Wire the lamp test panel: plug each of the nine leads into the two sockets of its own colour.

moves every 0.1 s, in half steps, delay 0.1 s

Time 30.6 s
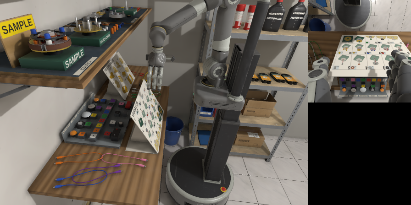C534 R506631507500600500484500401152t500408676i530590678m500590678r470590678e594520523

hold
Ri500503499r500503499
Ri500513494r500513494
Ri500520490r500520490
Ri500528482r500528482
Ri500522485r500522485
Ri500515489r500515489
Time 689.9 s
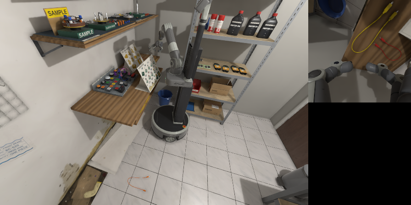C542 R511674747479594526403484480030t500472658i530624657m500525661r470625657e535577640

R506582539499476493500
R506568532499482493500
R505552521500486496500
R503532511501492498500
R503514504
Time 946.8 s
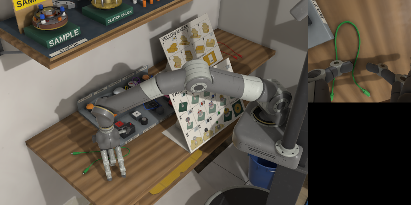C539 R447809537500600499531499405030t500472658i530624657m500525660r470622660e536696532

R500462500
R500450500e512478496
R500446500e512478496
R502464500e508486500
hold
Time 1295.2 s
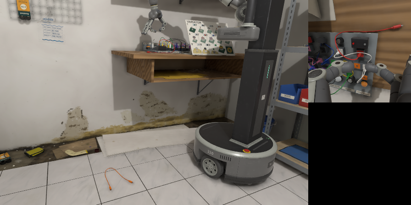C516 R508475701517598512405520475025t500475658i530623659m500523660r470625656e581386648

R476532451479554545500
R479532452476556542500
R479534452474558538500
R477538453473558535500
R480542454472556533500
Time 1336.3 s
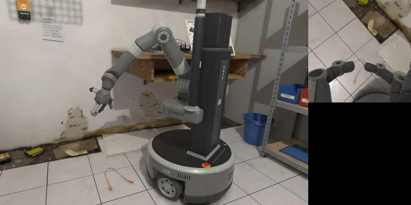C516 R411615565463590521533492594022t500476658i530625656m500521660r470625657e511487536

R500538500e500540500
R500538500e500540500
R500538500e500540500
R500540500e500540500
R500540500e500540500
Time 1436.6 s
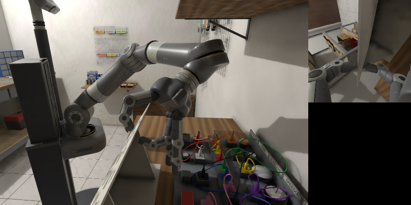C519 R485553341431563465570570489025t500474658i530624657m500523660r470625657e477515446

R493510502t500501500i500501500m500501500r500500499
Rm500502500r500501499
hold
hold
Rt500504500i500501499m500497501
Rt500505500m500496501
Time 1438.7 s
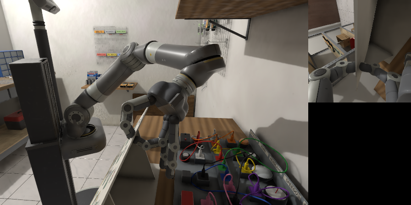C519 R483555341431564465571570489001t500485657i530615665m500509659r470616664e476514447

Ri500492505r500492505
Rr500492505
Ri500497502r500492505
R500498500i500496502r500492505
R500494500i500495503r500492504
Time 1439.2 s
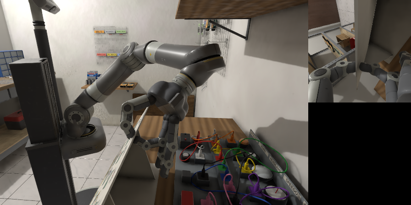C519 R483554341431564465571570489001t500485658i530606671m500509660r470604672e476514447

R499490504i500497501r500495502
R500490510i500497501r500497501
R500492523t500509495i500497501r500496501
R500494536i500495502
R501496547i500495502m500483490
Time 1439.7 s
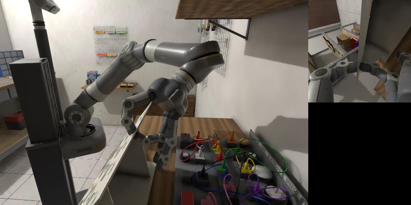C519 R483553346431564465571570489000t500486657i530599674m500509660r470595676e474512451

R505496555502498501500
R508498557
R511498557
R510500549
R507498536500500503500
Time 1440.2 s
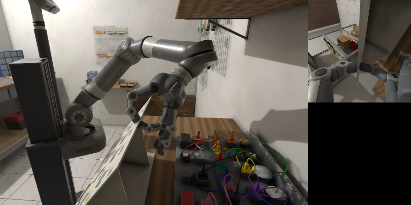C519 R486553361432564464571570490000t500486658i530596676m500509660r470594676e469509461

R504498521
hold
hold
hold
R505498509500500497500
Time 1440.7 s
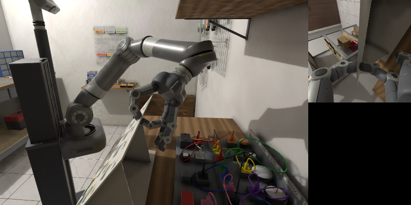C519 R486552363432564464571570490000t500486658i530596676m500509660r470594676e469509463

R512498520501500493500e493496515
R516498528499500492500
R520500533497500490500
R519500538499500492500
R516496541499500492500
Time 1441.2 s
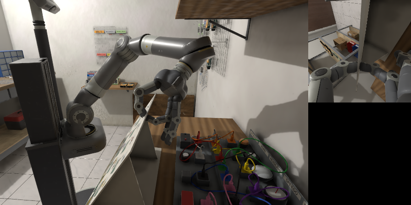C519 R490553370437569463576564489000t500486658i530596676m500508660r470594676e466507467

R515498542499500492500
R512498543499500494500
R509498537500500497500
R507500531
R502500520502500501500
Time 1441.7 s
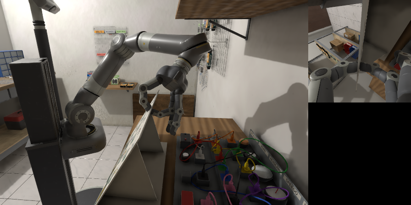C519 R494552381442572462580559489000t500486658i530596676m500508660r470594676e460505472

R503498510
R500498503
hold
Rt500508495i500499501m500483488
hold
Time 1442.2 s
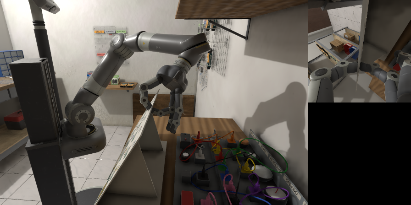C519 R494552383442572463580559490000t500486657i530596676m500508660r470594676e459504474

R502498501
R506498502
R512500504500498500500
R515502504
R512502504500498500500
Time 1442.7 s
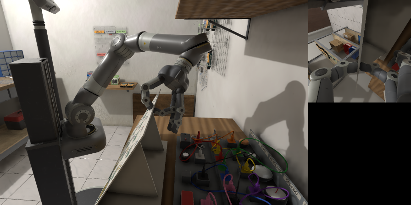C519 R496553384442572462580559490000t500486657i530595676m500508660r470594676e460505474

R509504502
R504504501
R503506500
R502506501
R500504503
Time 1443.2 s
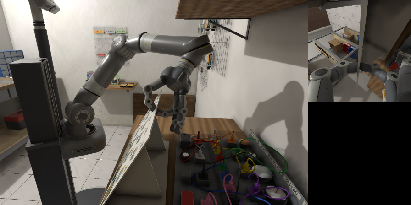C519 R497554384443572462580559491000t500486657i530595676m500508660r470594676e461506474

R499502502
R500502500
hold
R500500500500498503500
hold
hold
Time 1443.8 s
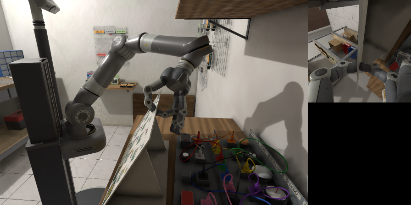C519 R497555384443572462580559491000t500486657i530595676m500508660r470594676e461506474

R500502500500500500500t500506497m500487492
Rt500502499m500495497
Rt500499500m500501500
Rt500498500m500503500
Rt500497500m500504500
Rt500496500m500505500
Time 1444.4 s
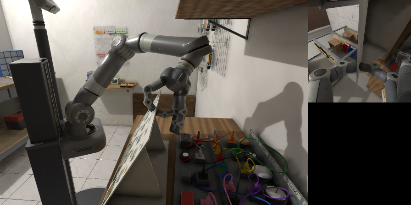C519 R497555384443572461580559491002t500484658i530595676m500509660r470594676e461506474

Rt500487500i500514492m500514501r500514493
Rt500477501i500522487m500521501r500517491
Rt500482501i500523486r500521488
Rt500491501i500516489m500512500r500515490
Ri500510492r500512491
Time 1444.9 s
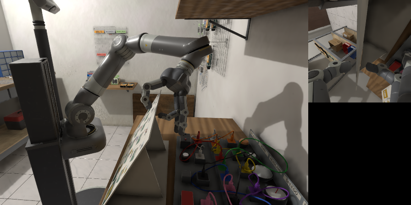C519 R497555384443572461580559491038t500466659i530614666m500528661r470610668e461506474

Rt500501500r500509493
Rt500501499i500504496r500507495
Ri500502498
hold
R501498498t500497503m500505505
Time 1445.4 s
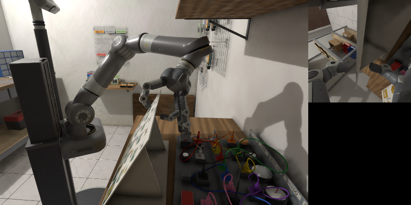C519 R497555384442572461580559491044t500465658i530624658m500533660r470625657e461506474

R507486498t500493509m500508509r500501499
R516474500t500494508m500507508r500502498
R524460511498500499500t500496505
R532456530
R532482566496490502500e493508538
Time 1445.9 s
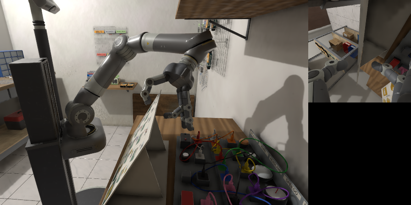C519 R502548386443572461581559491058t500459666i530624657m500541669r470623659e463507473

R529510599492480504500e469504569
R526508622487482497500e448498579
R525494624482488484500t500499500e438492573
R526484617481492472500
R526482617482494468500
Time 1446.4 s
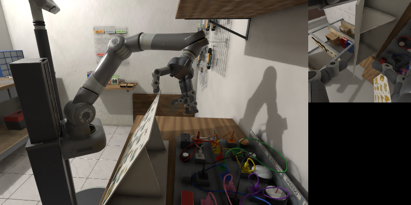C519 R510547414455570445586552496059t500458666i530624657m500541669r470623659e448506492

R521484616484494465500e415474525
R516490616487492462500e402458495
R507498615490494461500e407456476
R501508618494494462500e420468483
R494518618502496466500e428482497
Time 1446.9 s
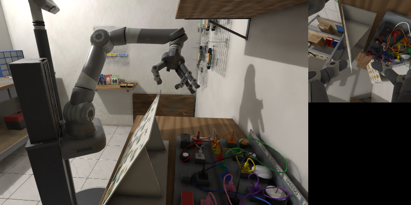C519 R514544444482573434598521497059t500458667i530624657m500541669r470623659e428498493

R486524619510500467500e437490499
R483530616519502472500e449490493
R482532613527506478500
R480532614536508483500
R480530614545510485500
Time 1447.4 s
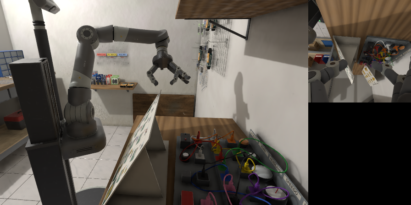C519 R510552480505584446599491495059t500458667i530624657m500541669r470623659e410494490

R478526610550512488500
R477524607551512489500
R475522610552510492500e479480448
R469518611552508492500e479482446
R472514597543506491500e489480430
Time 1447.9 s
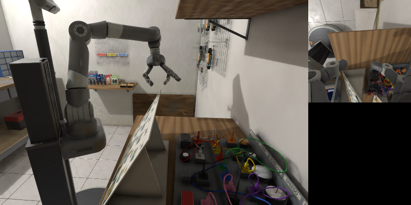C519 R502559512511599487597486480059t500458667i530624657m500541669r470623659e404489478

R477508578532502492500e508478415
R480506568526500493500e530480404
R479508572525498491500e551486395
R473510580524496489500e553492412
R473506583524496489500e531498451
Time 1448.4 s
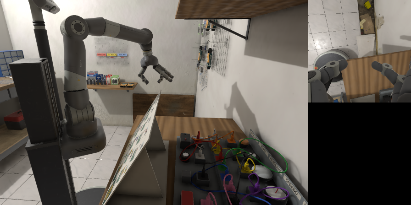C519 R495562535519597514596485475059t500458667i530624657m500541669r470623659e412485456

R477508578522498492500
R483514568518500499500
R492512542513500503500
hold
R504498498
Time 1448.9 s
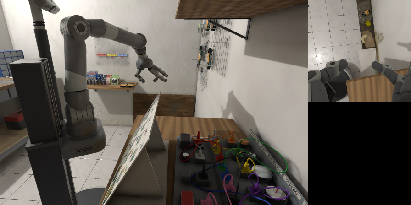C519 R489565552521594528595486474059t500458667i530624657m500541669r470623659e410485459

R501498498501500498500
hold
R501500498
hold
hold
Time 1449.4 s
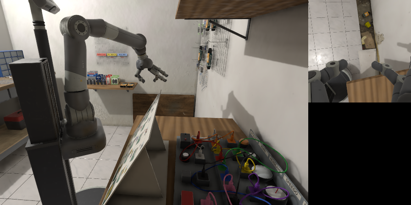C519 R490565552522593529595486474059t500458667i530624657m500541669r470623659e411485458

R501500498
hold
R501502498
hold
hold
hold
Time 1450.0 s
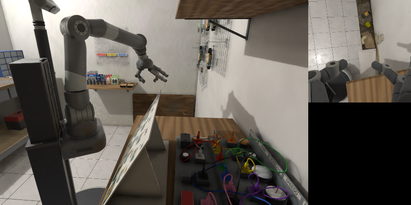C519 R490565552522593529595486474059t500458667i530624657m500541669r470623659e411485458

hold
hold
hold
hold
hold
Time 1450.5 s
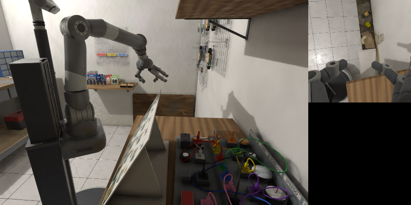C519 R490565552522593529595486474059t500458667i530624657m500541669r470623659e411485458

hold
hold
hold
hold
hold
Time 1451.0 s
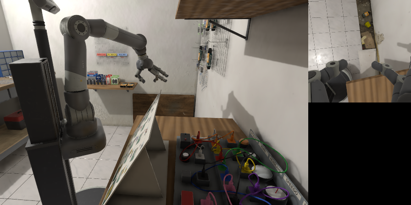C519 R490565552522593529595486474059t500458667i530624657m500541669r470623659e411485458

done
